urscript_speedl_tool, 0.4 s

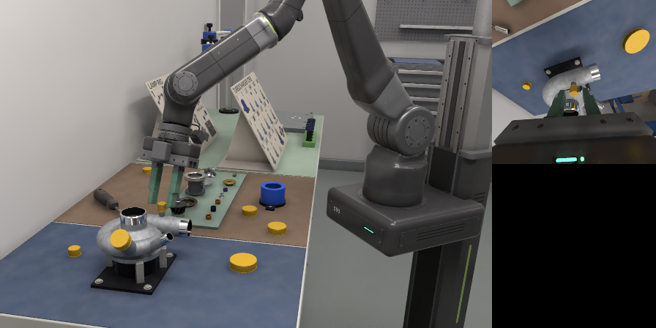R -160 376 926, -15 93 -34, 91 0 -42, 33. Camera 507, 1 30 95, 100 -2 0

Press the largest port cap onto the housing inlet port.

speedl(in_tool([0.015, 0.048, -0.087, -0.01, -0.12, -0.22]), a=5)
rq_move(178)
